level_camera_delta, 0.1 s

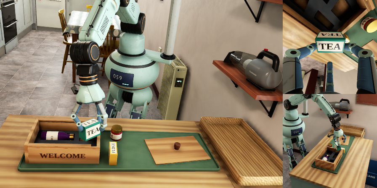R -105 486 736, 18 97 -17, 94 -12 33, 71, tips 0 -45 147, 39 24 147, -34 19 146. Base. Camera 1365, 5 43 90, 99 -13 0

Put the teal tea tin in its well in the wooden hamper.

R455492493500519501486t500503500i497496500m499501500 B500500500
